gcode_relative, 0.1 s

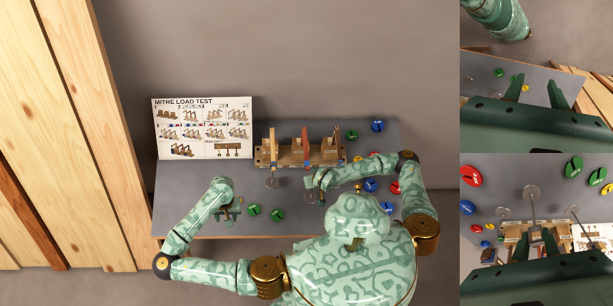R 424 -67 225, 42 -3 -91, 4 100 -2, 27. L 333 302 310, -7 1 -100, 27 96 -1, 48. Base. Camera -320 385 1961, 48 -9 -87, -26 -96 -5

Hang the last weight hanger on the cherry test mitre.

T1 G91 G1 X3.4 Y4.2 Z2.9 A0.0 B-0.1 C-3.0 S22.1
T2 G91 G1 X-0.2 Y0.3 Z0.0
